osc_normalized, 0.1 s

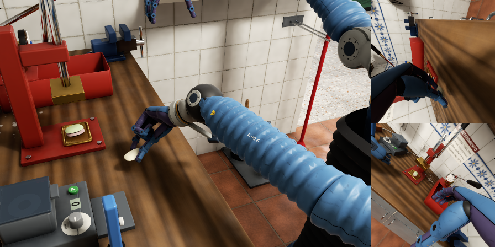R 609 -513 273, 0 0 -100, 100 0 0, 116, tips 15 -27 139, 23 111 142, 6 111 142, -11 111 137. L 834 -159 56, 70 3 -71, -3 100 1, 19, tips 17 -14 144, 15 -60 142, 6 -36 71, -9 -34 62. Camera 969 517 602, -30 -77 -56, -93 36 1

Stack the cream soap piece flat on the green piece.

[0.001, -0.002, -0.001, 0.000, 0.000, 0.000, -1.00, 0.000, 0.000, 0.000, 0.000, 0.000, 0.000, 0.000, 0.000, 0.000, 0.000, 0.000, 0.000, 0.024, -0.146, 0.012, -0.006, 0.000, -0.034, 0.93, 0.000, 0.000, 0.000, 0.000, 0.000, 0.000, 0.000, 0.000, 0.000, 0.000, 0.000, 0.000]
